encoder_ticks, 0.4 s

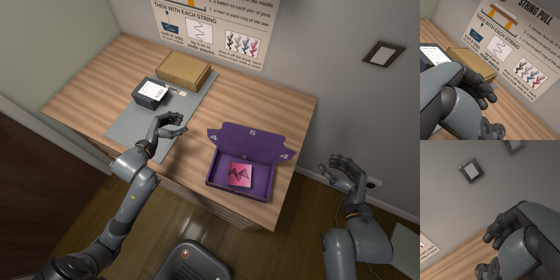R joints 22 46 -17 113 38 -41 95, 678 -172 1061, 41 84 -35, 90 -44 -1, 32, tips 17 23 123, 26 71 124, 6 71 124, -15 71 121. L joints -4 16 2 139 2 -63 94, 553 296 1058, 78 -52 -35, -54 -84 3, 32, tips 17 -23 124, 26 -71 125, 6 -71 125, -15 -71 121. Torso joints 617. Base. Camera 321 5 1636, 36 27 -89, 55 -84 -3
2300,2572,1859,3331,2481,1585,3124,32,17,23,123,26,71,124,6,71,124,-15,71,121,2007,2230,2069,3630,2065,1328,3122,32,17,-23,124,26,-71,125,6,-71,125,-15,-71,121,617,0,0,2048

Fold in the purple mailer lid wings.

2306,2574,1862,3333,2486,1578,3125,32,17,23,123,26,71,124,6,71,124,-15,71,121,2015,2233,2071,3635,2068,1315,3123,32,17,-23,124,26,-71,125,6,-71,125,-15,-71,121,576,0,0,2048
